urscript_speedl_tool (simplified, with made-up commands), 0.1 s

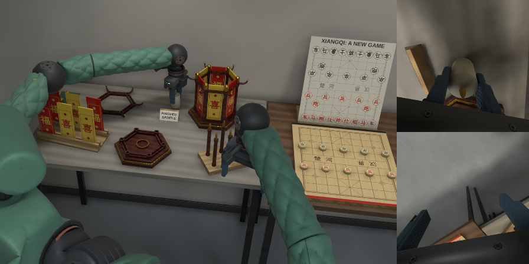R 169 957 983, 0 100 -1, -86 1 51, 110. L -43 1203 1715, 0 100 0, 51 0 86, 38. Base. Camera 1256, 3 63 78, 100 -4 0

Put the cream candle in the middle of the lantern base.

right: speedl(in_tool([0.000, 0.000, 0.000, 0.00, 0.00, 0.00]), a=5)
right: rq_move(0)
left: speedl(in_tool([0.001, -0.003, -0.232, 0.00, 0.00, 0.00]), a=5)
left: rq_move(191)
set_base([0.000, 0.000, 0.00])
